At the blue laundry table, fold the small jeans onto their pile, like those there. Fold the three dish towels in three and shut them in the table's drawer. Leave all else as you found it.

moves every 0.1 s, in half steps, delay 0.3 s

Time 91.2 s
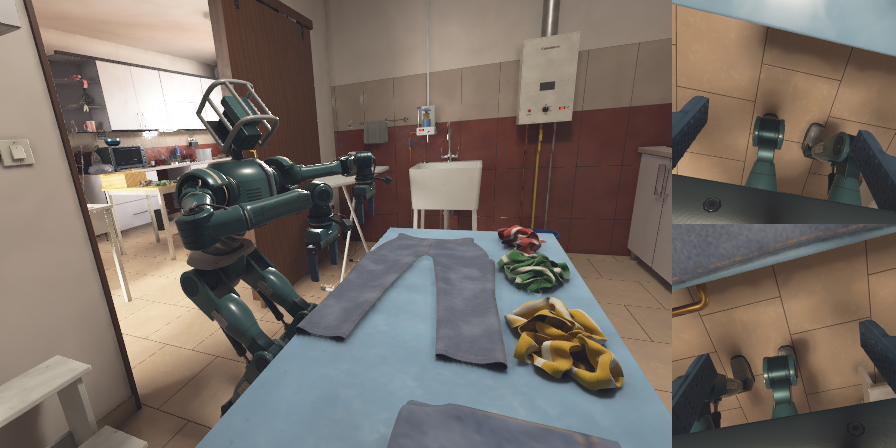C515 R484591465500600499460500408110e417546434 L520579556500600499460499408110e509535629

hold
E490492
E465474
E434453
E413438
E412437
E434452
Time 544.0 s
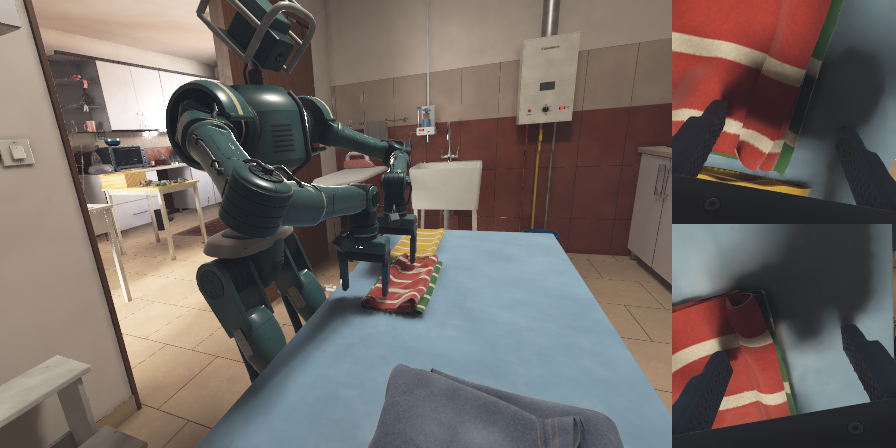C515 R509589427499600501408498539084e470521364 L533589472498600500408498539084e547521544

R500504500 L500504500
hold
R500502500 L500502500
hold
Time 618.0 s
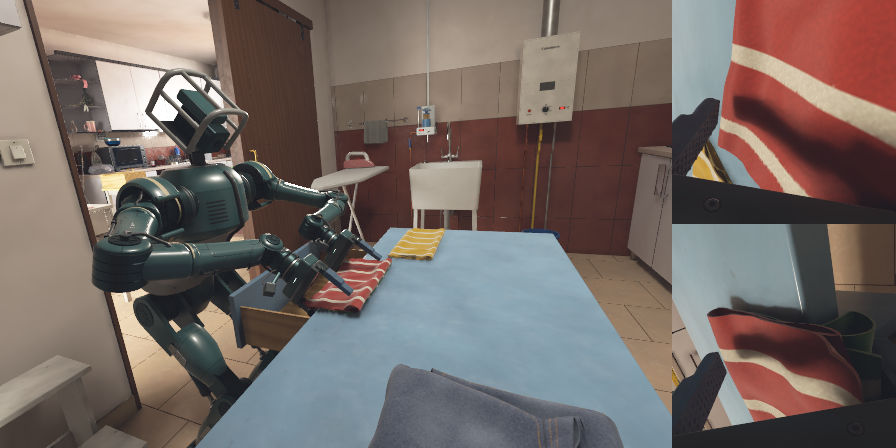C515 R494595422574559468446581522095e403547385 L515596473575557468447582523095e492563562

R493490504 L490490503
R492490502 L490490503
R492490502 L490490503
R493490504 L491490505
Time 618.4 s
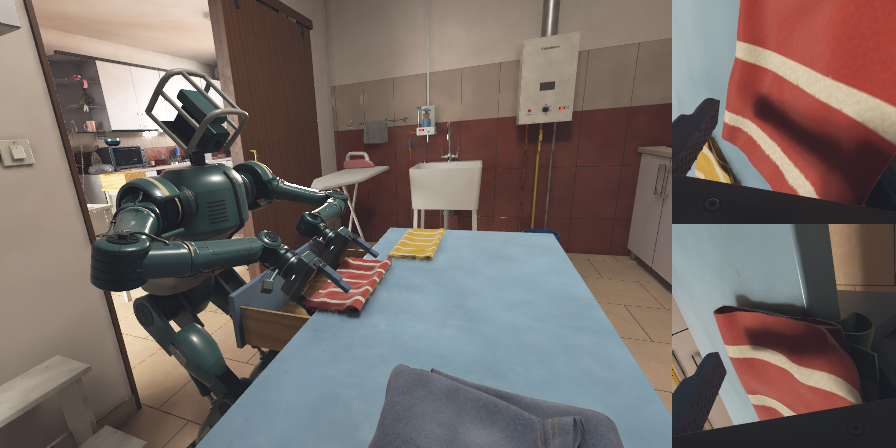C515 R492593422574559468446581523095e403546385 L513594474575557468447582523095e492562563

R493490504 L489490505
R494490502 L491490505
R494490502 L492490502
R494492502 L492492502
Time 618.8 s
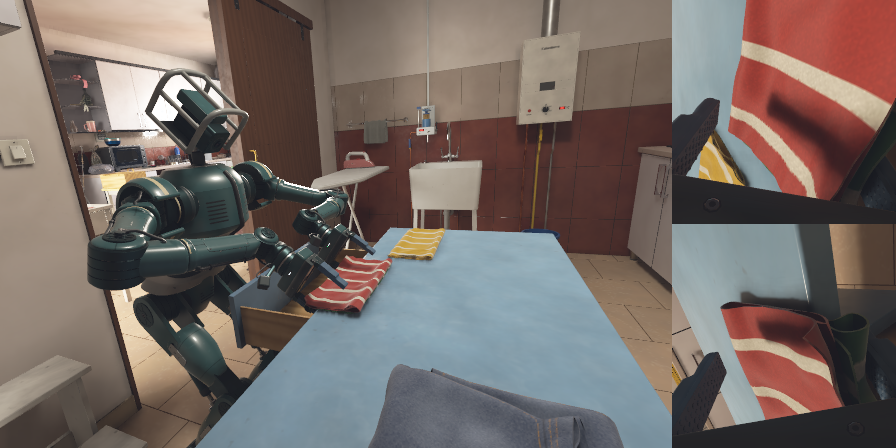C515 R491591423574559468446581523095e402546385 L511592475575557468447582522095e492562563

R494494502 L494494502
R496496501 L496496501
L498498501
R500498500
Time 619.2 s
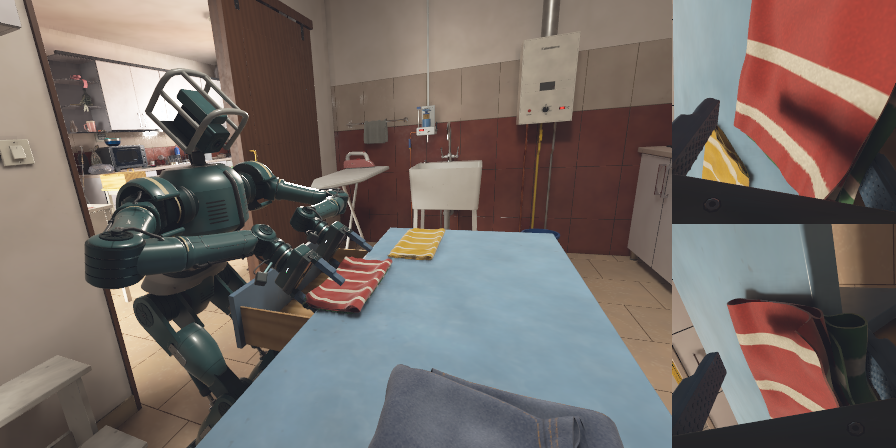C515 R489589423574559468446581523095e401545384 L510590475575557468447582522095e493561563

hold
hold
R500494500 L500494500
R498488501 L500488500
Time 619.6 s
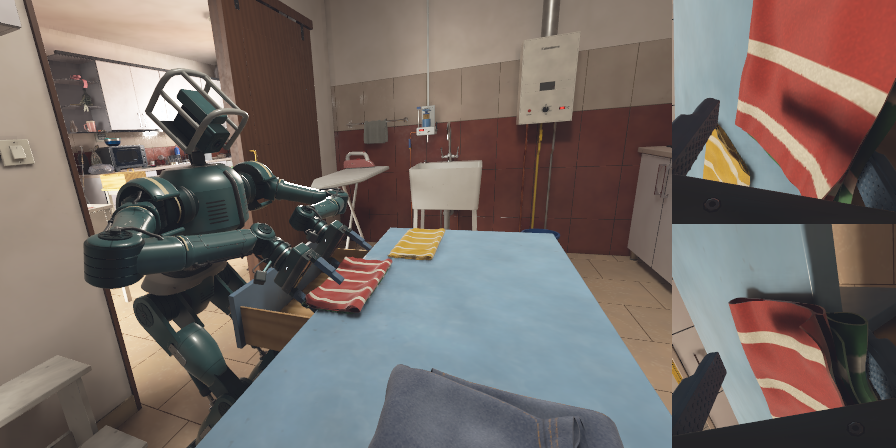C515 R489589423574559468446581523095e401545384 L509590475575557468447582522095e493561563

R498484501 L498482501e504486501
R500482500 L498482501e504484501
R500482500 L500484500
R500486500 L500486500
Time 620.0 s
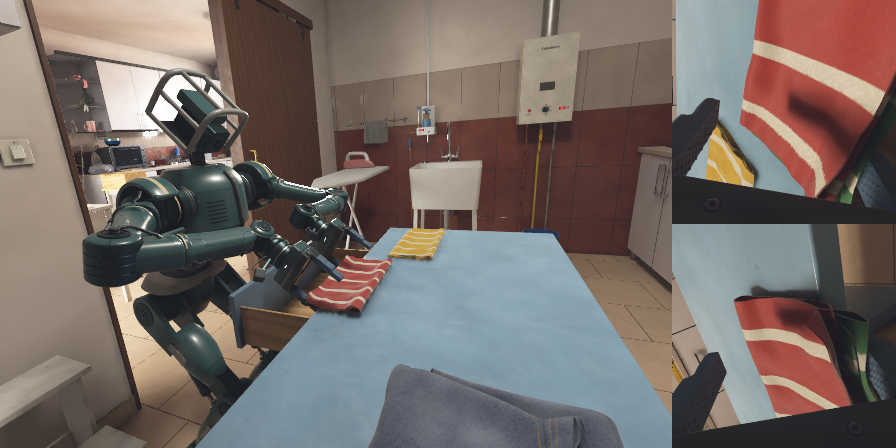C515 R489587423574559468446581523095e401544384 L509587475575557468447582522095e493560563

R500492500 L500492500
hold
hold
hold
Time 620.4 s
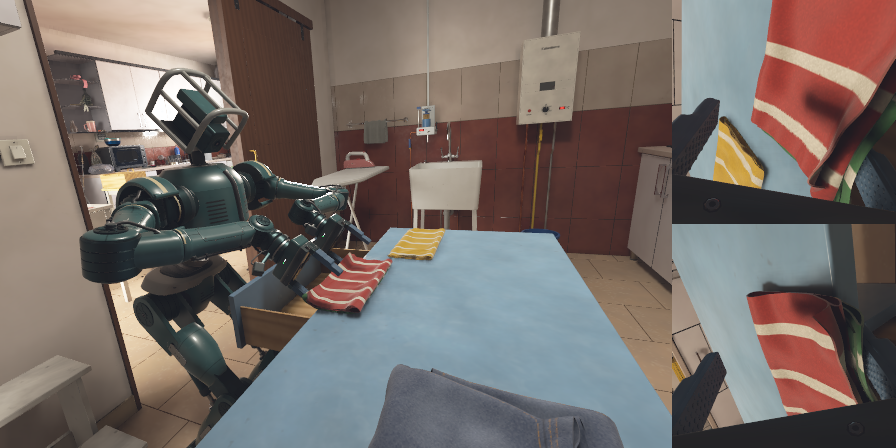C515 R489584423574559468446581523095e401542384 L509585476575557468447582523095e493558563

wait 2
R497506503500500500460 L496506501500500500460
R493512504500500500460 L493510504500500500460
R491514505500500500460 L491514505500500500460
R490514503500500500460 L490514503500500500460
R490514503500500500460e498502499 L490514503500500500460
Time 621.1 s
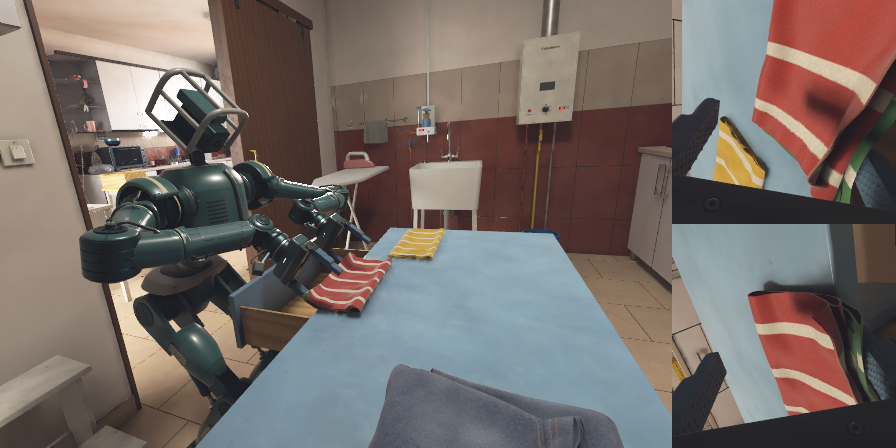C515 R488585424574559468446581523090e401543384 L509585476575557468447582523090e493558563

R490514503500500500460e497496497 L490514503500502500460
R491512505500500500460e497500497 L491514505500500500460
R493512504500500500460e498508499 L491514505500500500460
R492516502501500502460 L490514503500500500460
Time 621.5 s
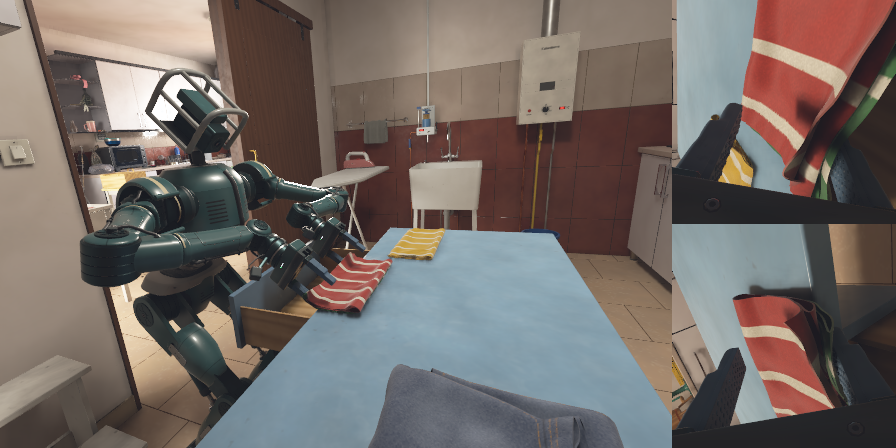C515 R486588424574559468446581523054e400543384 L507588477575557468447582523054e493561563

R490514503 L493514504
R490512503500500500500 L492512502
R492512502 L492510502
L494508502
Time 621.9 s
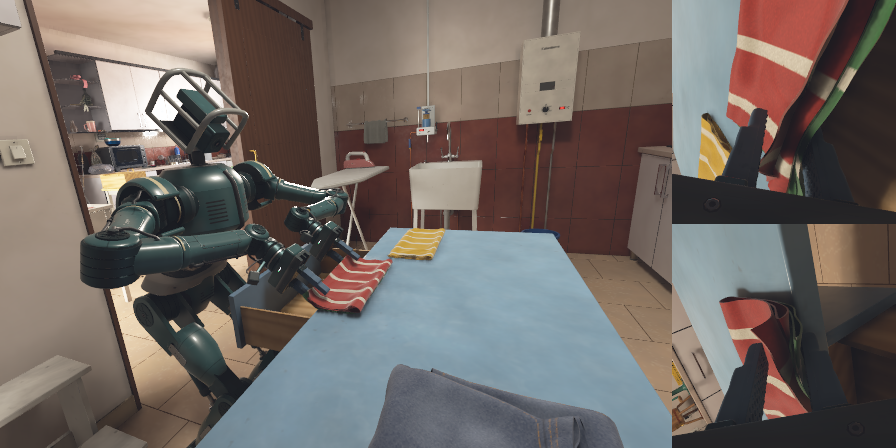C515 R485591425574559468446581523018e400545384 L505591477575557468447582522018e492562564

R496510501
hold
hold
hold
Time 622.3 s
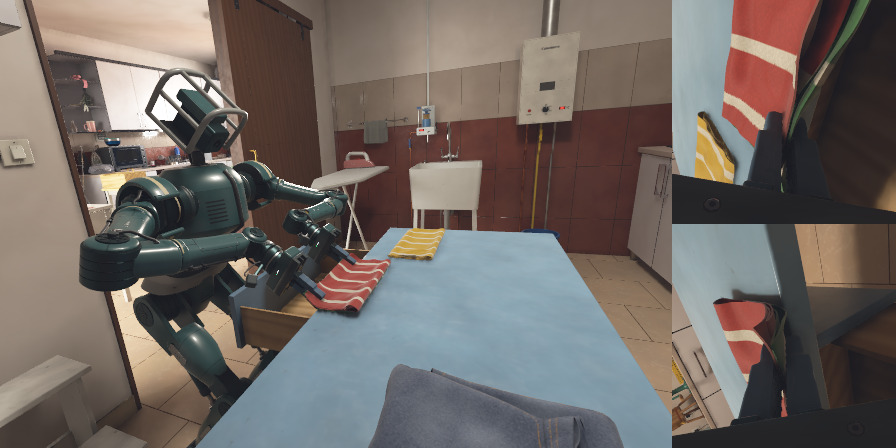C515 R484591426575558468447582523006e400546384 L504592478576556468448583522006e492563564

R498504501 L498504501
R498500501502500506500 L498498501
R498492501 L501490502502500506500
R498484499504500505500 L501484502502500508500
R498476499504500505500 L500476500504500507500
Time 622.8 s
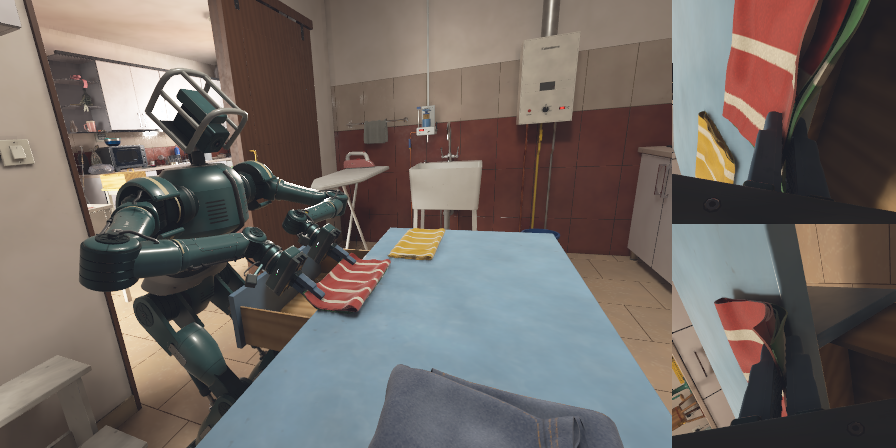C515 R484591426574558468446581523005e400545384 L504592478576556468448583522005e492563563

R499470498501500504500 L500468500504500505500
R500468500501500504500 L500468500501500504500
R498470501501500504500 L500468500501500504500
R498470501502500506500 L498470501504500505500
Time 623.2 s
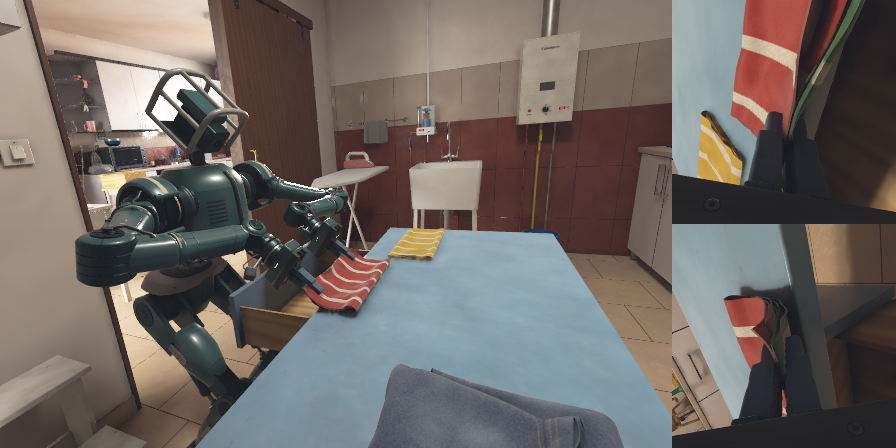C515 R483586426572562469443579524005e399543383 L504587478573561469444579524005e493560563

R496470501504500507500 L496470501504500507500
R496470501504500507500 L497470503502500508500
R494470502502500506500 L495470504502500508500
R493470504502500508500e501472502 L493470504502500508500
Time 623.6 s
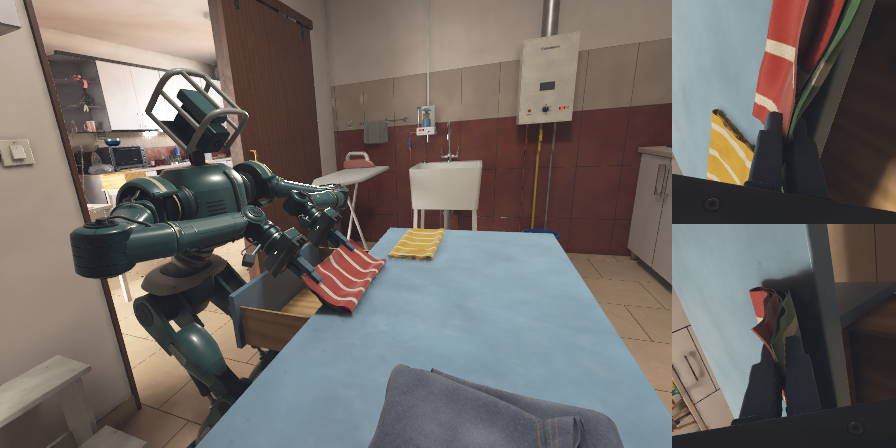C515 R483580426570565470440576526005e398539383 L503580478570564470441576526005e494556562

R491470505502500508500e498474501 L490470503504500507500e504476493
R491472505502500508500 L488472503504500507500
R489474505502500508500 L489472505502500508500
R488474510504500507500 L488476510502500508500e502472499
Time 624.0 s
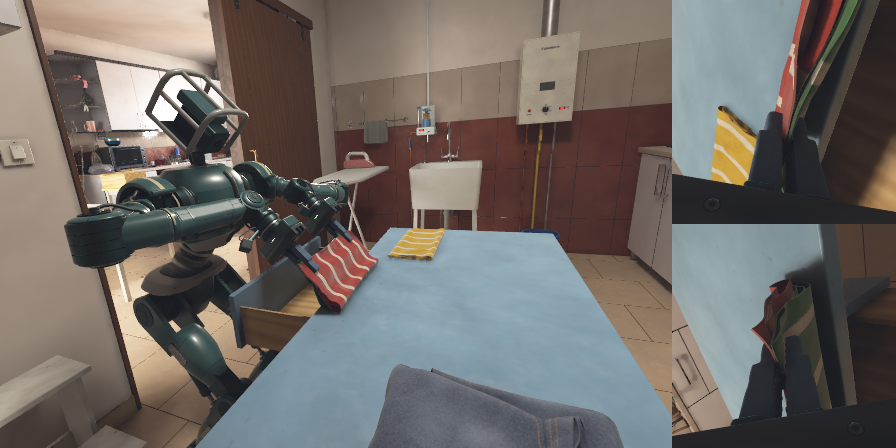C515 R481573427566569472436572527005e398534383 L502574479566569471437572528005e495552561

R489476512504500505500 L489476514504498505500e504458505
R489478514502500506500 L489478514504498505500e505462509
R489484514502500506500 L489482514502500506500e503472512
R491488511502500506500 L491488513e501474512
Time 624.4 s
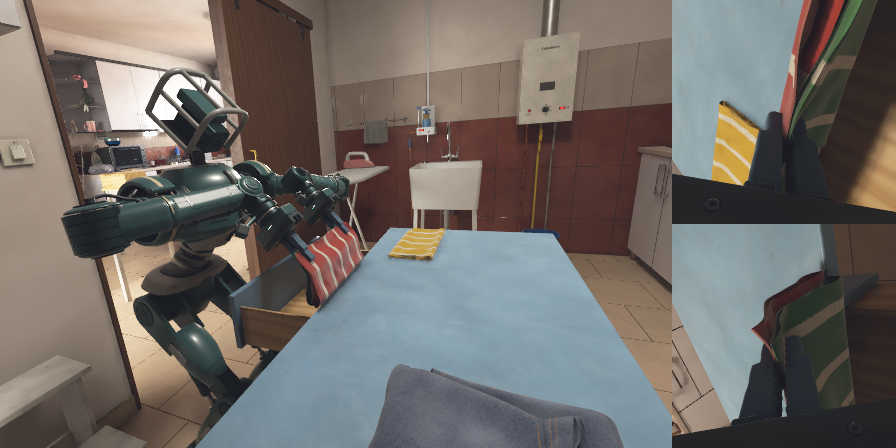C515 R479567429563573474433568529005e398530384 L499568481563573473433569529005e495546561

R494488508 L494488508501500504500e502478508
Le501488504
hold
R500502500
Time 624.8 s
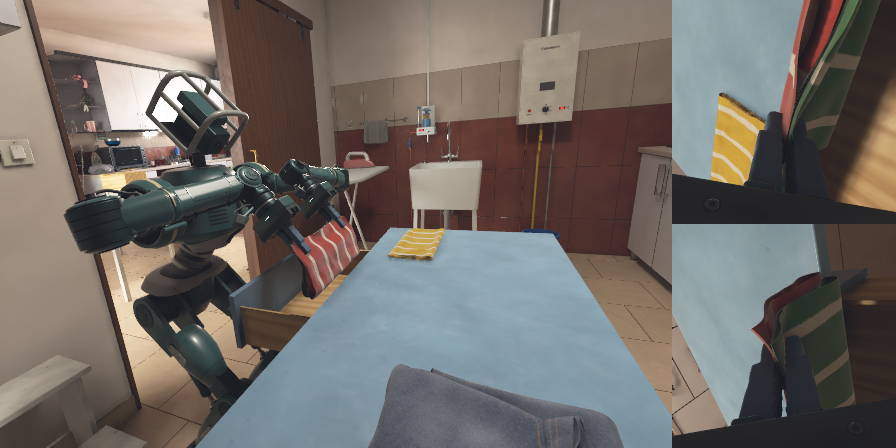C515 R477564431560575474431566530005e400528384 L497565483561575474431566530005e496540563

hold
hold
hold
hold
